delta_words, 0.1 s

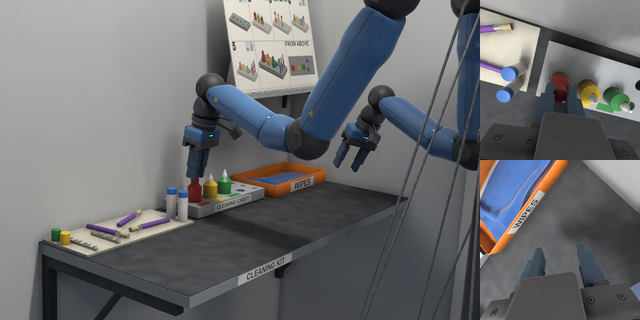R 328 420 1986, -33 91 26, 92 24 31, 50. L -95 409 1744, -14 99 9, 52 0 86, 20. Base. Camera 517, 1 21 98, 100 -5 0

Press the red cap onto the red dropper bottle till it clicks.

R right 0 L down 3 close 20 B500500500
